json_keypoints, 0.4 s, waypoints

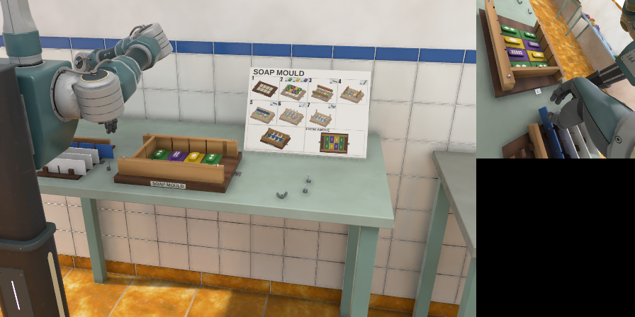R 457 31 116, 0 0 -100, -74 -67 0, 24, tips 15 28 125, 23 66 125, 7 67 126, -10 40 66, -21 39 60. Base. Camera -892 -689 669, 89 19 -42, 20 -98 -1
{"arm": {"points": [457.4, 30.6, 236.4, 473.5, 45.6, 116.4, 440.9, 16.4, 116.4], "thumb": [15.1, 27.7, 124.7], "index": [23.5, 66.3, 125.3], "middle": [6.8, 66.6, 125.7], "ring": [-9.5, 39.7, 65.6], "little": [-21.2, 39.2, 59.6]}, "base": [0.0, 0.0, 0.000]}

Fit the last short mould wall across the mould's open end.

{"arm": {"points": [479.1, 108.9, 236.3, 500.7, 114.9, 116.3, 457.7, 105.1, 116.2], "thumb": [15.2, 26.7, 124.7], "index": [23.4, 66.4, 125.2], "middle": [6.8, 66.7, 125.7], "ring": [-9.5, 39.4, 65.0], "little": [-20.6, 38.8, 59.0]}, "base": [0.0, -0.1, 0.000]}
